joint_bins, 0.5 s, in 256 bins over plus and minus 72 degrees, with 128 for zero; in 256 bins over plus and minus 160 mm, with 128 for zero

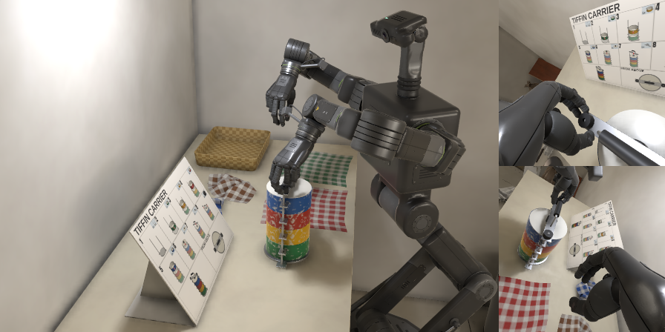R joints 110 73 -72 134 106 -75 22, 315 -193 337, 0 1 -100, 71 71 1, 30, tips 15 24 124, 24 70 126, 7 70 126, -10 40 66, -22 39 60. L joints 120 30 -102 125 79 -98 120, 400 109 266, 0 0 -100, -87 -49 0, 29, tips 15 -25 124, 24 -69 125, 6 -70 125, -10 -40 66, -21 -39 60. Torso joints 297. Base. Camera 793 1328 954, -21 -87 -44, -97 23 0

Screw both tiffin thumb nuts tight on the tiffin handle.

128 128 128 128 128 128 128 81 128 128 128 128 128 128 128 128 128 128 128 128 128 128 128 128 128 128 128 128 128 128 55 128 123 128 127 129 128 129 130 128 128 128 128 128 128 128 128 128 128 128
